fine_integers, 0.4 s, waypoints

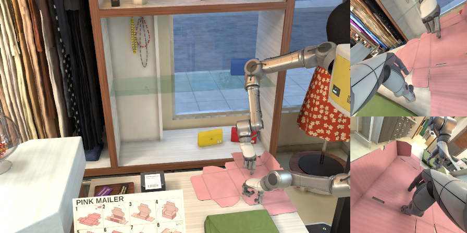R 482 -136 16, 0 2 -100, 4 100 2, 29, tips 13 19 134, 16 81 134, 7 47 78, -11 44 70. L 561 117 38, 7 -9 -99, -58 80 -12, 20, tips 16 -26 122, 18 -76 123, 7 -47 80, -11 -43 71. Base. Camera 1057 1336 1118, -11 -89 -45, -99 13 -3
48236,-13577,1648,598,31379,386,2882,1342,1915,13397,1624,8118,13366,691,4717,7816,-1077,4388,7017,56123,11744,3832,-9529,29447,-1757,1993,1561,-2556,12178,1751,-7618,12324,688,-4720,8027,-1068,-4346,7147,0,0,0

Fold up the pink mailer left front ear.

47999,-13481,208,495,31432,332,1464,1412,2700,13344,1611,8748,13506,693,4721,7793,-1074,4387,6982,56368,11587,546,-9533,29465,-1748,1980,1531,-2491,12216,1703,-7631,12395,686,-4722,7971,-1068,-4344,7082,-3,-4,-8
